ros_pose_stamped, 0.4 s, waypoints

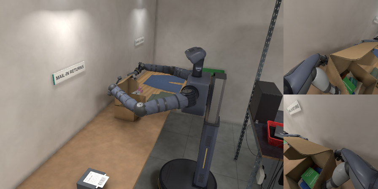R 659 -178 1039, -23 69 -68, 95 33 1, 88, tips 14 -5 124, 21 99 125, 4 98 126, -13 98 122, -27 96 106. L 660 87 1038, -23 -69 -69, -94 33 -2, 89, tips 14 6 124, 21 -98 125, 4 -98 126, -13 -99 122, -28 -99 105. Base. Camera -47 1505 1742, 30 -86 -41, -94 -34 3
right_pose: {position: {x: 0.6592, y: -0.1780, z: 1.0389}, orientation: {x: -0.531, y: -0.748, z: -0.234, w: 0.321}}
right_gripper: {position: 0.0883}
right_thumb: {thumb_x: 0.0140, thumb_y: -0.0049, thumb_z: 0.1242}
right_index: {index_x: 0.0213, index_y: 0.0987, index_z: 0.1254}
right_middle: {middle_x: 0.0038, middle_y: 0.0981, middle_z: 0.1255}
right_ring: {ring_x: -0.0126, ring_y: 0.0983, ring_z: 0.1219}
right_little: {little_x: -0.0275, little_y: 0.0965, little_z: 0.1063}
left_pose: {position: {x: 0.6602, y: 0.0866, z: 1.0384}, orientation: {x: 0.530, y: -0.750, z: 0.235, w: 0.318}}
left_gripper: {position: 0.0887}
left_thumb: {thumb_x: 0.0142, thumb_y: 0.0057, thumb_z: 0.1242}
left_index: {index_x: 0.0212, index_y: -0.0982, index_z: 0.1255}
left_middle: {middle_x: 0.0039, middle_y: -0.0978, middle_z: 0.1256}
left_ring: {ring_x: -0.0125, ring_y: -0.0986, ring_z: 0.1217}
left_little: {little_x: -0.0276, little_y: -0.0990, little_z: 0.1051}
base: {forward: 0.0000, left: 0.0000, turn_left: 0.000}

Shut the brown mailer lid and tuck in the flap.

right_pose: {position: {x: 0.6417, y: -0.1680, z: 1.0333}, orientation: {x: -0.524, y: -0.757, z: -0.256, w: 0.295}}
right_gripper: {position: 0.0880}
right_thumb: {thumb_x: 0.0160, thumb_y: -0.0047, thumb_z: 0.1243}
right_index: {index_x: 0.0213, index_y: 0.0986, index_z: 0.1254}
right_ring: {ring_x: -0.0125, ring_y: 0.0985, ring_z: 0.1218}
right_little: {little_x: -0.0283, little_y: 0.0993, little_z: 0.1049}
left_pose: {position: {x: 0.6420, y: 0.0766, z: 1.0330}, orientation: {x: 0.521, y: -0.761, z: 0.253, w: 0.292}}
left_gripper: {position: 0.0875}
left_thumb: {thumb_x: 0.0158, thumb_y: 0.0047, thumb_z: 0.1243}
left_index: {index_x: 0.0212, index_y: -0.0974, index_z: 0.1255}
left_middle: {middle_x: 0.0040, middle_y: -0.0980, middle_z: 0.1256}
left_ring: {ring_x: -0.0125, ring_y: -0.0987, ring_z: 0.1217}
left_little: {little_x: -0.0275, little_y: -0.0990, little_z: 0.1050}
